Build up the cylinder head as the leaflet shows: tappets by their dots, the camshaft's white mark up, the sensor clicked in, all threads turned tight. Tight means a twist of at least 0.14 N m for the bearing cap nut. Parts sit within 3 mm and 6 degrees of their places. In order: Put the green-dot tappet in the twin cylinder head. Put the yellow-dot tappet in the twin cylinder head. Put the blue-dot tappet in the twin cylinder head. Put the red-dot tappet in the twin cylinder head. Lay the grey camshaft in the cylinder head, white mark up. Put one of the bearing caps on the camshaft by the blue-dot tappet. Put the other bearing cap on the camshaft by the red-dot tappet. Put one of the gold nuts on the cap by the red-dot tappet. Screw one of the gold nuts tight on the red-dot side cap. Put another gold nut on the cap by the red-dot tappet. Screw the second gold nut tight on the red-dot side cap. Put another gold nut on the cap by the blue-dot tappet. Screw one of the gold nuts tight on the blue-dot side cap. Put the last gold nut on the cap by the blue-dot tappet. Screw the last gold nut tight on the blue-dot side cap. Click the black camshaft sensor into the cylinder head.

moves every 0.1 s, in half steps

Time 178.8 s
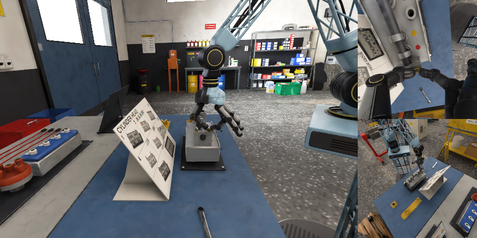C519 R527572425500600500590500456006t500484658i530619661m500513660r470619661e609421436

R500500500500596500500i500492506r500492506
R500500500500598500500i500492506r500492506
R500500500500598500500i500492505r500492505
R500502500499596498500
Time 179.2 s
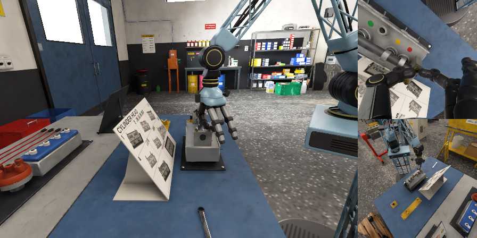C519 R527572425500600500541500409006t500484658i530610668m500513660r470610668e609420430

R500502500499596498500
R500502500500596500500i500498501r500498501e496500467
R500500500500596500500
R500500500500596500500
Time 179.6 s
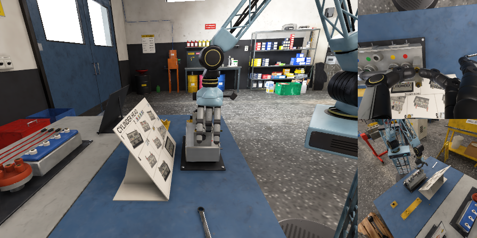C519 R527572425500600500474500404006t500483658i530606670m500512660r470606670e608420425

R500502503500596500500
R501502502500596500500
R500502500500596500500
R500502500500598500500
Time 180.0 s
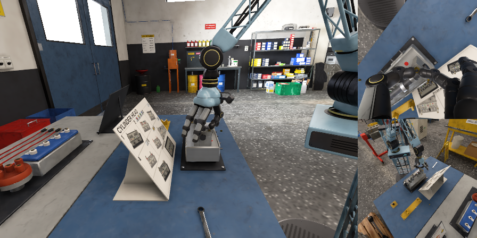C519 R527572425500600500418500442006t500484658i530606670m500513660r470606670e608420420

R500502500500598500500e496502467
R501502502500596500500
R501502502500596500500
R501502502500596500500
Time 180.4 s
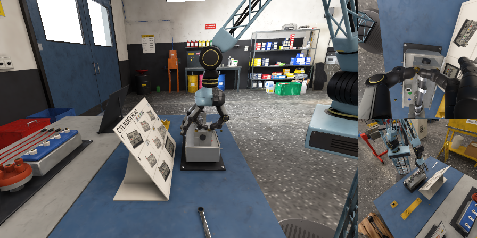C519 R527572425500600500400500508006t500484658i530606670m500513660r470606670e608421414

R501500502500598500500
R500500500500600500500e497506464
R500502500500600500500
R500502500500600500500
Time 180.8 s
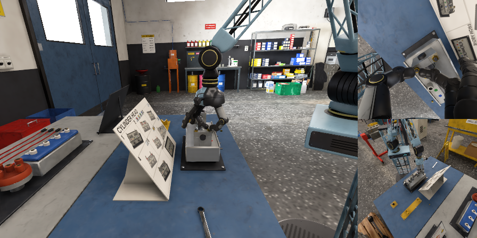C519 R527572426500600500429500571006t500483658i530606670m500513660r470606670e607421407

R500500500500600500500
R500500500500600500500
R500500500500600500500e496510457
R503502500500600500500
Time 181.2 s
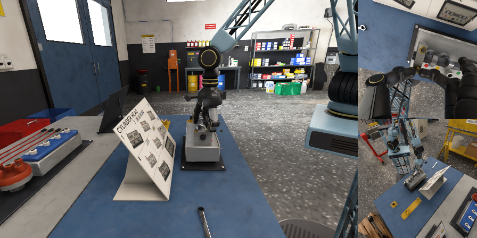C519 R527572426500600500493500600006t500483658i530606670m500512660r470606670e607423400

R502502499500600500500
R502502499500600500500
R502502499500600500500
R500500500502600499500
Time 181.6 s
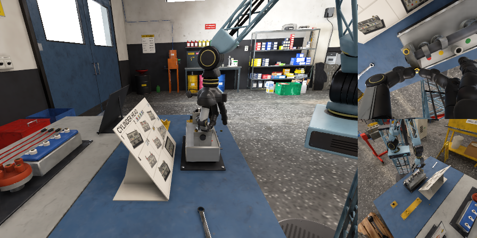C519 R527572425500600500561500580006t500484658i530606670m500513660r470606670e606425391

R500500500499602498500e492522445
R500502500500604500500t500503498m500497499
R500500500500604500500
R500500500502604499500
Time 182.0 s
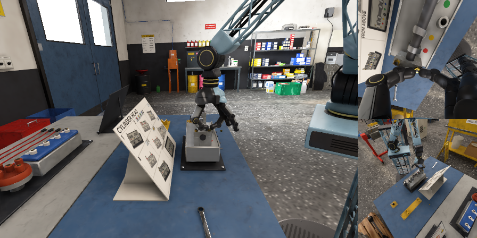C519 R528572425500600500598500518006t500484658i530606670m500513660r470606670e605430380

R500502500500598500500
R500502500500564500500
hold
hold
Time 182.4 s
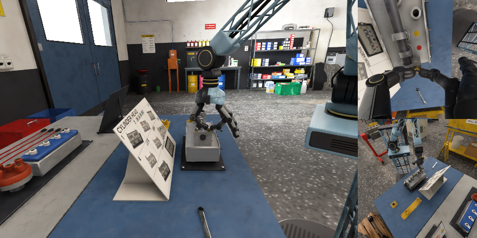C519 R527572425500600500596500471006t500484658i530606670m500513660r470606670e604434373

hold
R501496502500496500500t500501499m500498499
R501492502500486500500t500501500m500499500
R501492502500452500500t500499500m500501500
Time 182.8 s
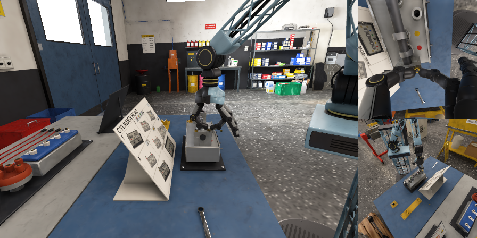C519 R527571425500600500597500475006t500484658i530606670m500513660r470606670e604433373

R500496500500418500500
R500498500500398500500t500496500i500506496m500504500r500506496
R501500502500396500500i500512492m500504500r500512492
R501498502500396500500i500513491r500513491e506478549
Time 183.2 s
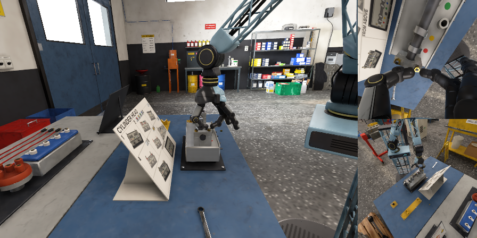C519 R528571425501600500592500539011t500481658i530610667m500516660r470610667e606428384

R500498503500396500500t500499500i500510493r500511493
R498500501500396500500i500508494r500508494
R500500500500398500500i500506495r500506496
R501500502498400501500r500503497
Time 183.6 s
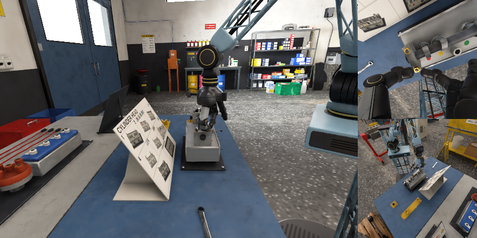C519 R527571426501600500542499591014t500480658i530622659m500517660r470623659e607424394

R500498500498400501500
R501500502500400500500r500501499
R498498501500400500500r500505496e502494532
R500500500500400500500i500501500r500505496
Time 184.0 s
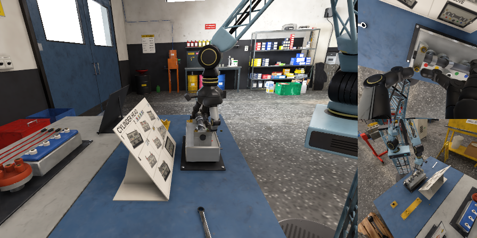C519 R527571426501600500472500596014t500480658i530624657m500517660r470622659e608422402

R499500498500400500500r500502498
R500500500500402500500
R500498500500402500500r500500499
R500500500500400500500
